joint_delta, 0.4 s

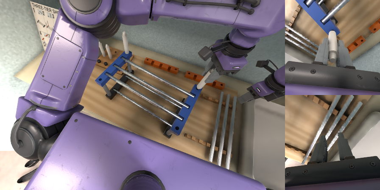R joints 151 57 21 111 90 83 -29, 460 -342 174, -1 0 -100, 59 -81 0, 27. L joints 125 -5 76 75 -19 -102 41, 420 -125 292, -1 0 -100, 91 42 -1, 21. Torso joints 739. Base. Head 20 64. Camera 109 21 634, 41 15 -90, 34 -94 0

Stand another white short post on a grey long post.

L498503498510486515498479 B500500500
